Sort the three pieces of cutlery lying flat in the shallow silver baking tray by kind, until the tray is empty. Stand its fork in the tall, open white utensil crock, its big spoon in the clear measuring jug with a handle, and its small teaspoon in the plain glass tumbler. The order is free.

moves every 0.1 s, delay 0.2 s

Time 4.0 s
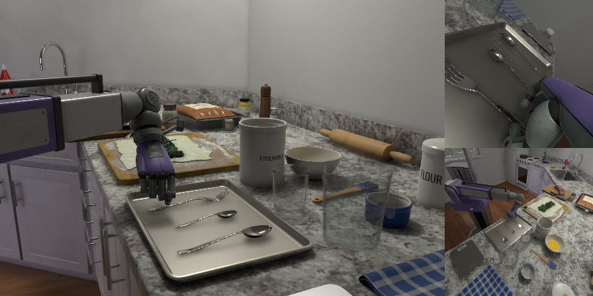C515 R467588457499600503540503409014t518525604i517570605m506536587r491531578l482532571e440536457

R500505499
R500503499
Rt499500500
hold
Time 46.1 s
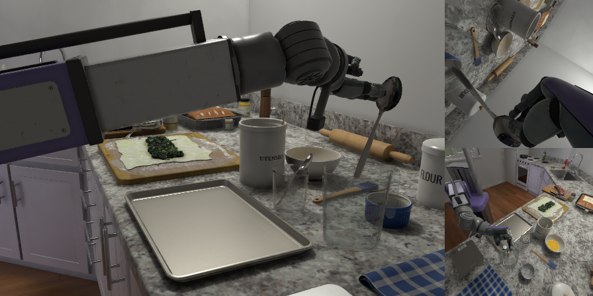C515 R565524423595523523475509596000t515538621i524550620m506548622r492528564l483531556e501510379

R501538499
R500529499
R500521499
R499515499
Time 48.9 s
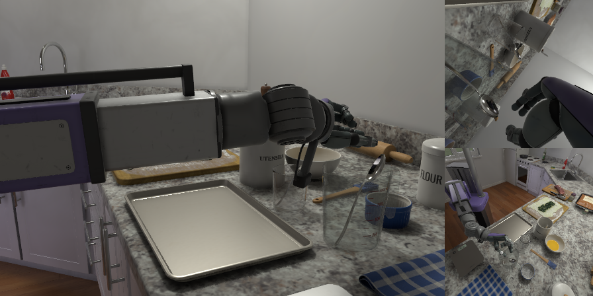C515 R558538419595523523475510596024t515528622i524567623m506567623r492532578l482532570e494522375

R486458492
R489468493
R494483496
hold
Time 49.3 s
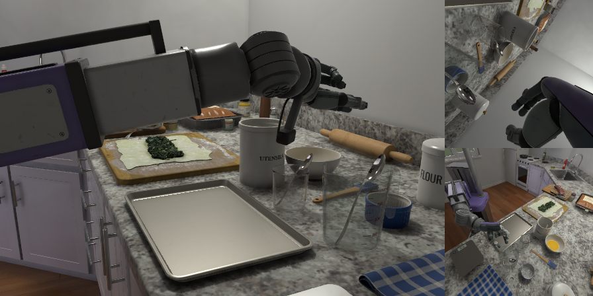C515 R553523417595524522475510596024t515528622i524567623m506567623r492532578l482532570e490511373

hold
hold
hold
hold
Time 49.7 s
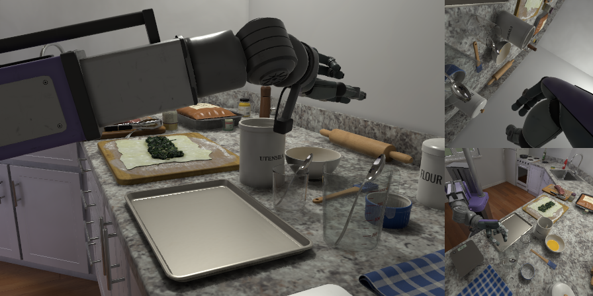C515 R552521416595523523475510596024t515528622i524567623m506567623r492532578l482532570e489508373

hold
hold
hold
hold
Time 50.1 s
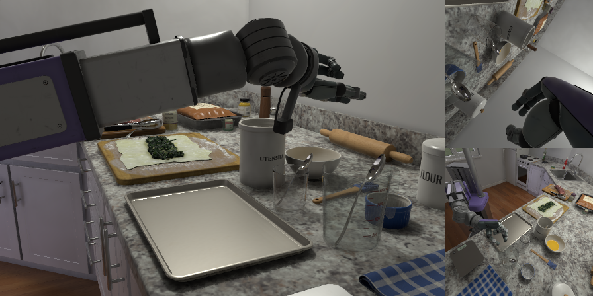C515 R552521416595523523475509596024t515528622i524567623m506567623r492532578l482532570e489508373

hold
hold
hold
hold
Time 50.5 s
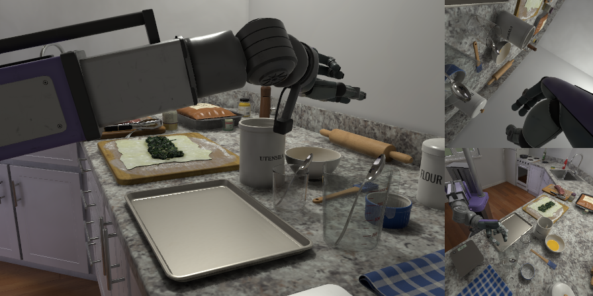C515 R552521416595523523475509596024t515528622i524567623m506567623r492532578l482532570e489508373

done
